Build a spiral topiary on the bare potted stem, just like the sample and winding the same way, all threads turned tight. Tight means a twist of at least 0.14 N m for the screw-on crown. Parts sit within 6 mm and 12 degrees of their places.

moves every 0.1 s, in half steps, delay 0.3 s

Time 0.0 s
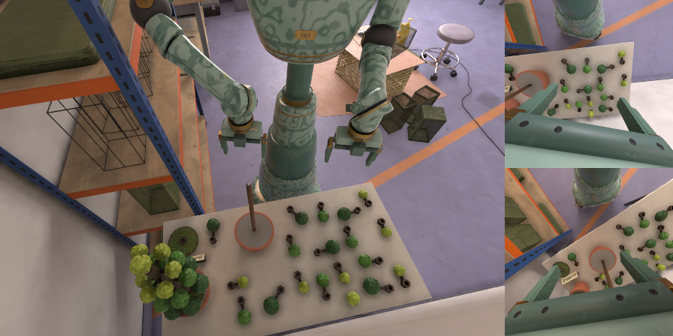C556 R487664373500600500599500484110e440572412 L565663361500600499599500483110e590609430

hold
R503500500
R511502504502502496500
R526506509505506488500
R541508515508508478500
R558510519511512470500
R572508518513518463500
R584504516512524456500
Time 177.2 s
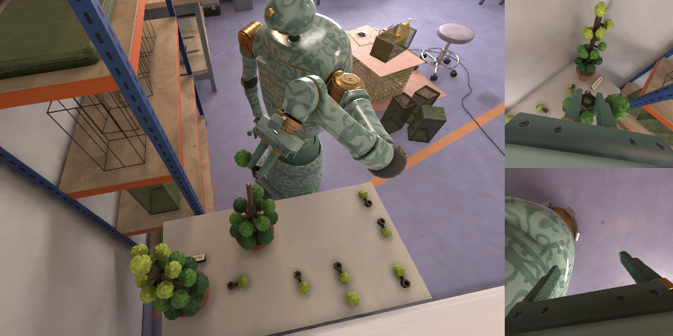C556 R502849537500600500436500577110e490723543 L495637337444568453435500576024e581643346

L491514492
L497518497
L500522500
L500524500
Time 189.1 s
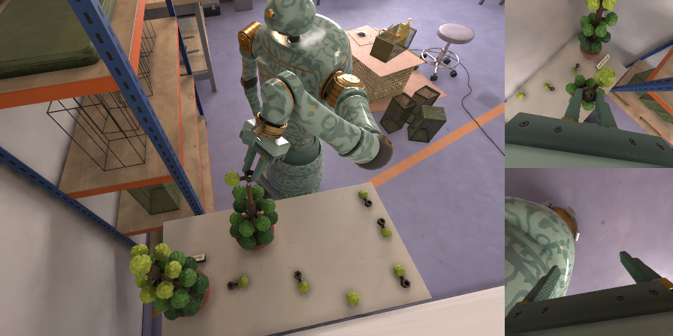C556 R502849537500600500436500577110e489723544 L493639336465589469435500576024e570633347

L500524500
L500526500
L501536502
L503546500
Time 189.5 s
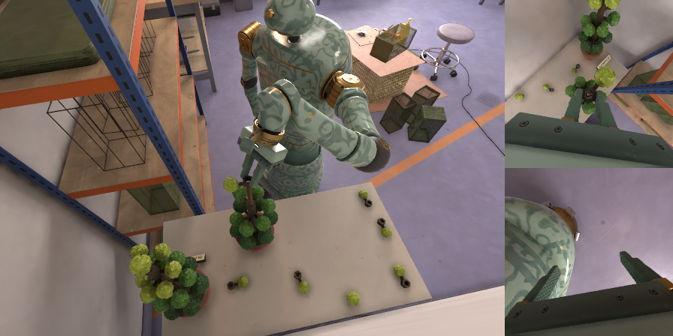C556 R502849537500600500436500577110e489723544 L492643335465589469434500575024e570636347

L502558499
L502564499
L502568499
L502568499
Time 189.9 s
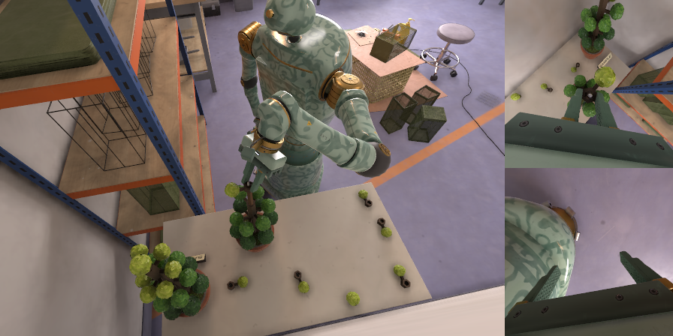C556 R502849537500600500436500577110e489723544 L492652335465588469434500575024e573643346

L503554500
L503540500
L502528499
L502518499
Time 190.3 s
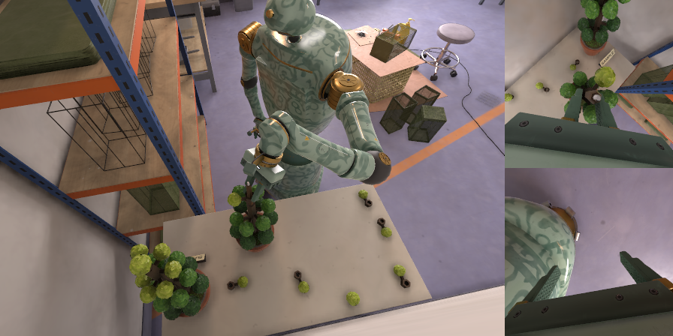C556 R502849537500600500436500577110e489723544 L492666335465589470435500576024e576650345

L502508499499500498500
hold
hold
L502500499502500499511
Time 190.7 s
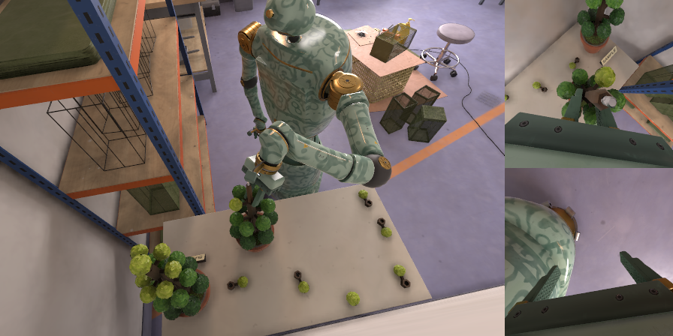C556 R502849537500600500436500577110e489723544 L492671335465588469435500576024e577653345

hold
hold
hold
L505484506
